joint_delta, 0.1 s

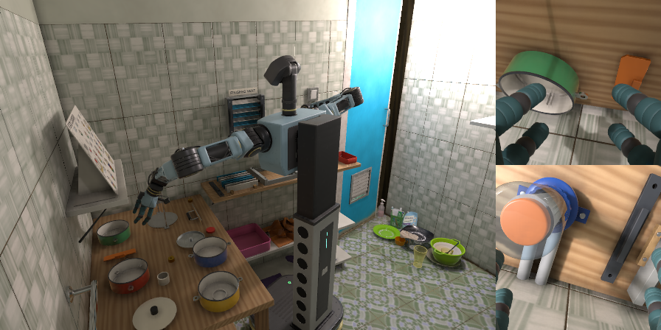R joints 45 116 -60 117 -79 71 94, 302 -499 228, 0 0 -100, 0 100 0, 112, tips 19 -66 131, 19 66 131, -19 66 131, -19 -66 131. L joints 42 92 -69 102 47 -53 13, 440 575 133, 36 42 -83, -90 39 -19, 51, tips 19 34 131, 19 -33 131, -19 -33 131, -19 34 131. Torso joints 754. Base. Camera -751 1024 817, 67 -64 -37, -70 -71 -5

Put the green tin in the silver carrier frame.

Rt500500500i500500500m500500500r500500500 L505446510428447530379499t500500500i500500500m500500500r500500500 B500500500
